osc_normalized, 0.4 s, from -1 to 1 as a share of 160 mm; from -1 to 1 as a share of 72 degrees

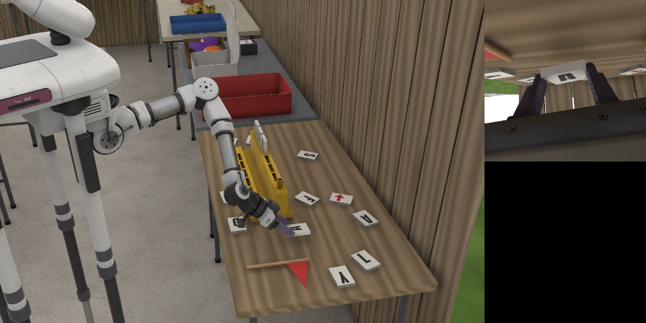R 652 -405 61, 62 -42 -67, 49 87 -10, 55. Base. Camera -318 -1374 1120, 54 67 -51, 77 -64 -2

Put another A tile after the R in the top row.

[0.172, 0.311, 0.544, -0.221, 0.170, 0.272, 0.18, 0.000, 0.000, 0.000]
